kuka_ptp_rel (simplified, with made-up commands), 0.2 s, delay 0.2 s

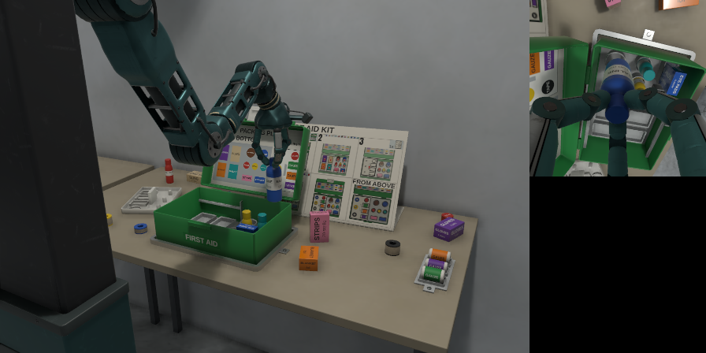R joints -2 27 94 -12 -83 -163, 577 -5 1033, 1 1 -100, -95 30 0, 17, tips 0 -17 152, 14 8 152, -15 9 152. Torso joints 811. Base. Camera -445 -550 1391, 82 46 -33, 48 -88 -3

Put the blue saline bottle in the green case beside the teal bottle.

PTP_REL {A1 -0.11, A2 -1.12, A3 -3.99, A4 -0.37, A5 4.99, A6 1.09}
GRIP(2.4)
